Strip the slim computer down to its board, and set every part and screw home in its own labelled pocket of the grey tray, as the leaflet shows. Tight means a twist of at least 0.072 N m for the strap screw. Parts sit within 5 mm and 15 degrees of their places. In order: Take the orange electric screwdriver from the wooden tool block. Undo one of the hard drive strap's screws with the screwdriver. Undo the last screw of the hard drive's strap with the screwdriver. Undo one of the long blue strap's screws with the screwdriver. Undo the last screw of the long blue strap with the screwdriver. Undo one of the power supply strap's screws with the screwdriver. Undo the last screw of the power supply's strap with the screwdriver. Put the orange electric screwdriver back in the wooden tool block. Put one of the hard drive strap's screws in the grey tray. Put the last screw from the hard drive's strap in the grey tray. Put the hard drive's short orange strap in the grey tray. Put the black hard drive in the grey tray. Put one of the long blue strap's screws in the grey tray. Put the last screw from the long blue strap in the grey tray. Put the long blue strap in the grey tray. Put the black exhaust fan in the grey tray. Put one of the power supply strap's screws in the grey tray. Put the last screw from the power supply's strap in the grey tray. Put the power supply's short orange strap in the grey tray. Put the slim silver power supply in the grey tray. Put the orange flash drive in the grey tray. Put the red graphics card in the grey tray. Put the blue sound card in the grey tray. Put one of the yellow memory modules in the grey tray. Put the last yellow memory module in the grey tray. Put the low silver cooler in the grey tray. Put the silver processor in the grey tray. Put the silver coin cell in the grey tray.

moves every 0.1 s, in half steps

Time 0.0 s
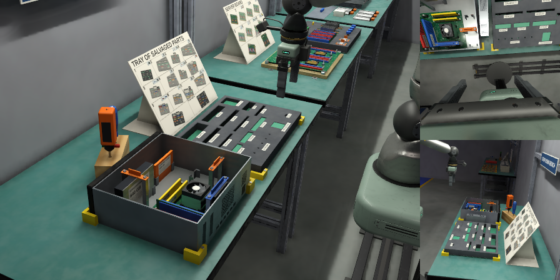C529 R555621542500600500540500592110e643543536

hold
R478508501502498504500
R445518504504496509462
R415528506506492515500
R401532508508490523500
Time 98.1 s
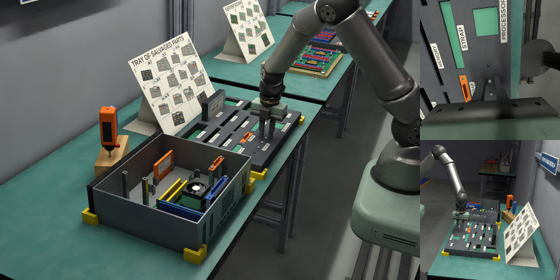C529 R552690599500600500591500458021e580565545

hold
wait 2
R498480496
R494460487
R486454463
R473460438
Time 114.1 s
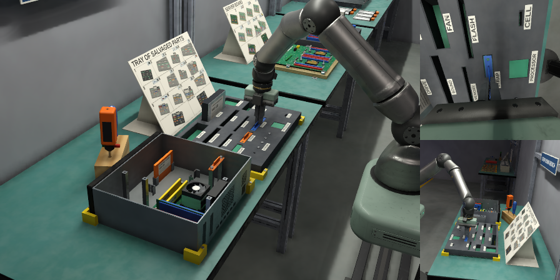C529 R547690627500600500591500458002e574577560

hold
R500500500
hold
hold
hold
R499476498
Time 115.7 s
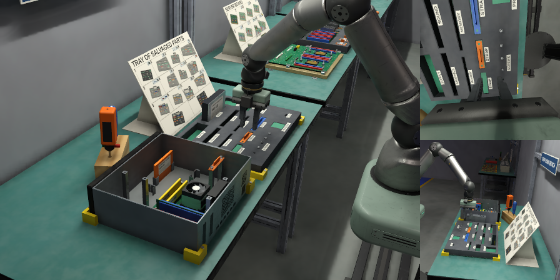C529 R535674586500600500591500458032e583561531

R468488396
R468488396
R468488396
R470488395
R469488394
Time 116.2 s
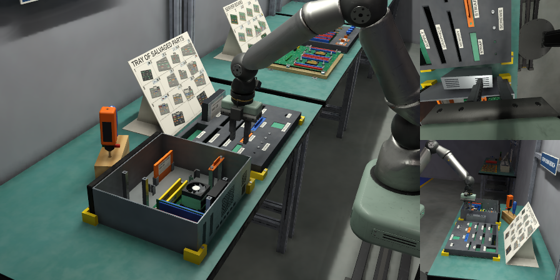C529 R526670554500600500591500458032e587558517

R467488394
R468488396
R468490396
R467492394e501510452
R467494394e498514451
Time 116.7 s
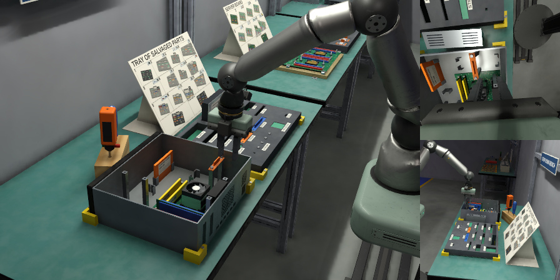C529 R517668525500600500591500458032e590559505

R469498398500498500500
R474504411
R480512428
R486522458
R493530483
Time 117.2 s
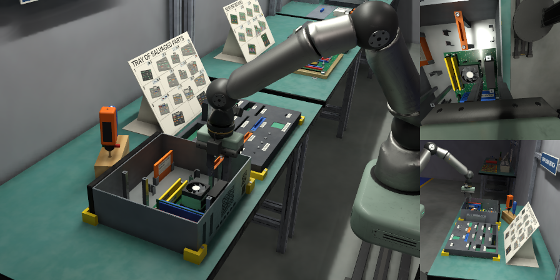C529 R511671506500600500591500458032e587564495

R498522496
hold
hold
hold
hold
R500516500
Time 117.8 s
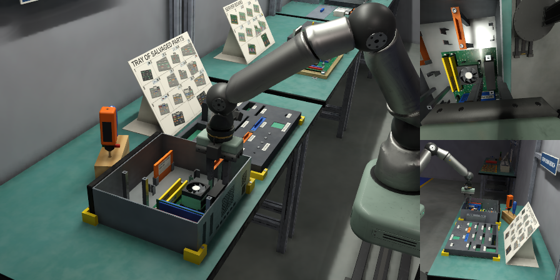C529 R511673506500600500591500458032e586565494

R500532500
R500536500
R500530500
R500518500
hold
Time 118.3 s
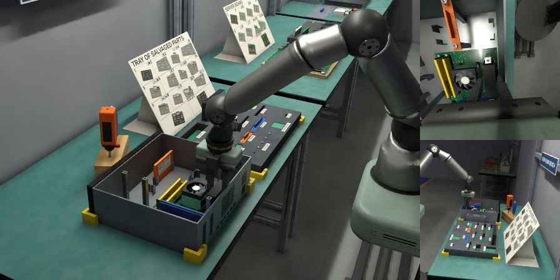C529 R511681506500600500591500458032e583568494

hold
R500500500500502500468
hold
hold
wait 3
R500484500
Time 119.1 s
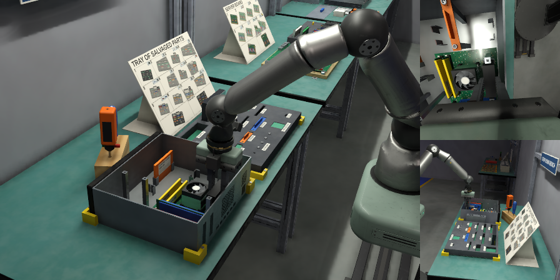C529 R511680506500600500591500458024e583568494

R500466500
R500454500
R500446500
R501426502
R502412510
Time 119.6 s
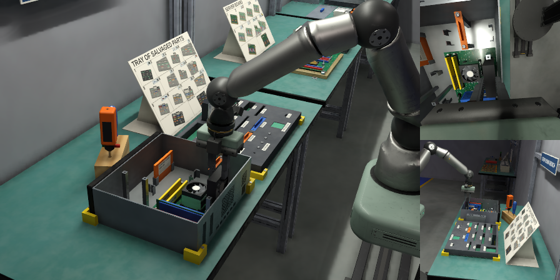C529 R511669506500600500591500458024e589563496

R503420523
R506440534
R511462554
R514478572
R517492589
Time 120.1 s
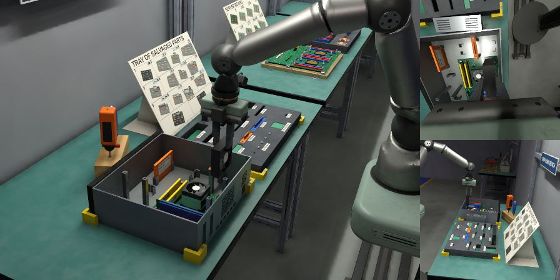C529 R513652518500600500591500458024e595557503

R519500599e498494529
R519502603
R519502603
R520502605
R521504604
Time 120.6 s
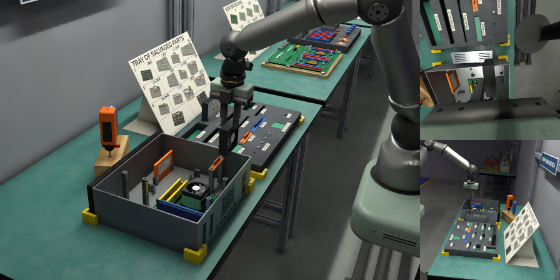C529 R519652547500600500591500458024e593555513

R521502602
R521502602
R519502603
R519502603
R519502603
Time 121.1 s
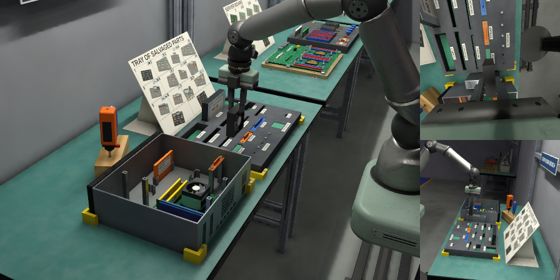C529 R524653575500600500591500458024e589557524

R521502604
R519502603
R521502602e471524548
R521504602
R521504602
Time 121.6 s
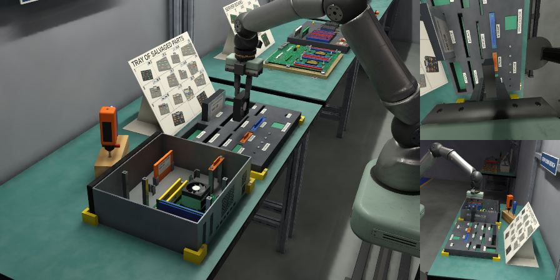C529 R530654604500600500591500458024e582563537

R520502605
R519502603
R519504603
R521506602
R521510602
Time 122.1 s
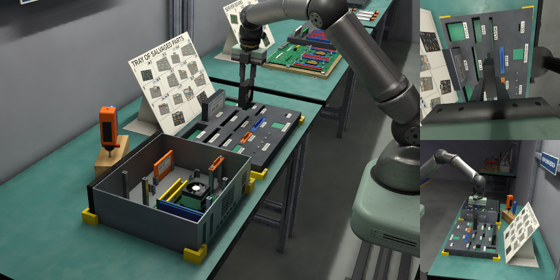C529 R535655633500600500591500458024e577572556

R520512600
R518520601
R518528597
R515538579
R512544558
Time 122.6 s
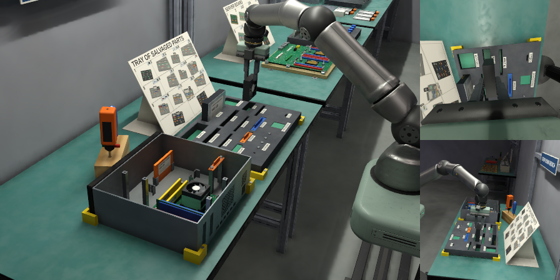C529 R540662659500600500591500458024e577587578

R505548533
R501548513
R499528503
R502508499
hold
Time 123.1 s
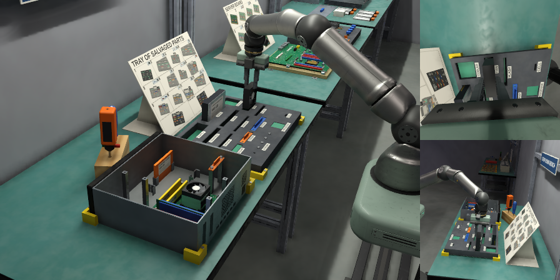C529 R541671663500600500591500458024e576593582

R500500500
hold
hold
R498506501
R496514502500498500500
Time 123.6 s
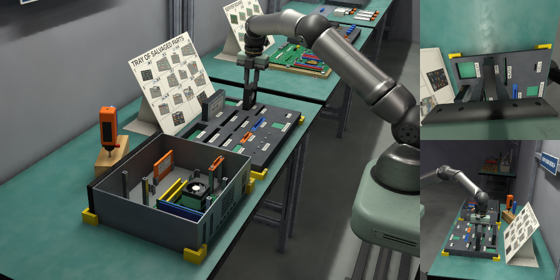C529 R541672663500600500591500458024e576593582

R498520501e491514500
R500524500e490514498
R499530498e492512501
R500530500
R500518500
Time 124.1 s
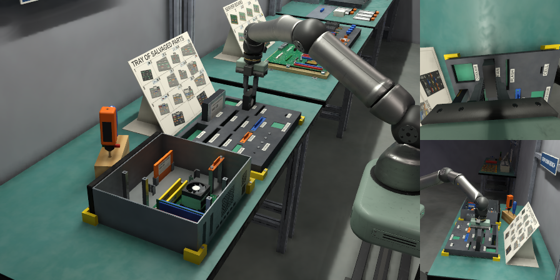C529 R540679663500600500591500458024e574597583

R500506500
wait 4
R500502500
hold
hold
R500502500500500500513
hold
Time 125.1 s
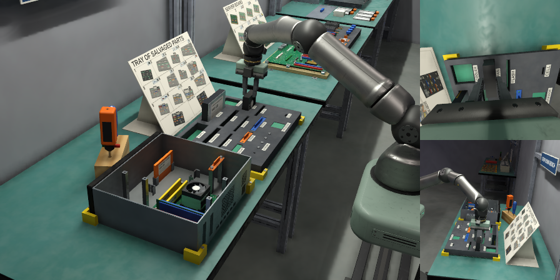C529 R540680663500600500591500458037e574597583

hold
hold
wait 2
R499480498
R499462492
R493462468
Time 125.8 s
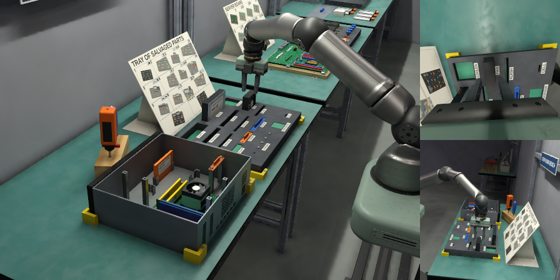C529 R540675662500600500591501458037e574595582

R486472443499500498483
R477480418
R476484404
R474488396500500500500
R473490394
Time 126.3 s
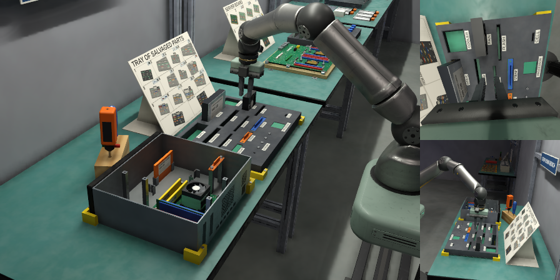C529 R534670637500600500591500458020e572581564

R472492395
R472494396
R474496396
R474496396e505472430
R474494396e506476430
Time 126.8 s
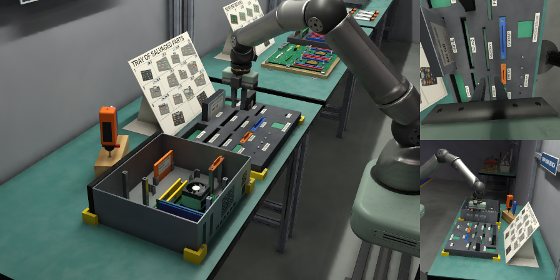C529 R526668608500600500591500458020e573571544

R474494396
R472496396
R472496396
R473496394
R474496396
